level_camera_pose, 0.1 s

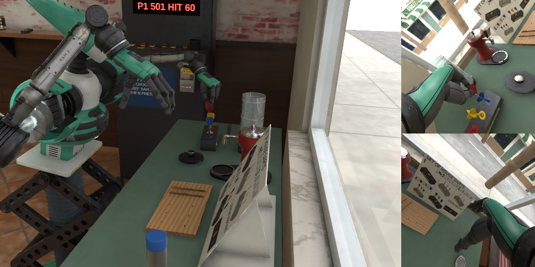R -124 263 857, 0 100 0, 99 0 -16, 96, tips 15 -12 123, 21 106 124, 4 106 125, -13 107 122, -28 104 102. L 51 459 1551, 6 99 -8, -77 10 63, 0, tips 15 -38 124, 17 -53 125, 7 -45 63, -10 -43 56, -22 -41 51. Base. Camera 669, 1 36 93, 100 -2 0
R469566464500600500599500484096t500500500i500500500m500500500r500500500l500500500 L513615638506599492423510563000t500500500i500500500m500500500r500500500l500500500 B500500500

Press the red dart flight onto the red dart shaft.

L515616654506599492424510565000t504474488i505526487
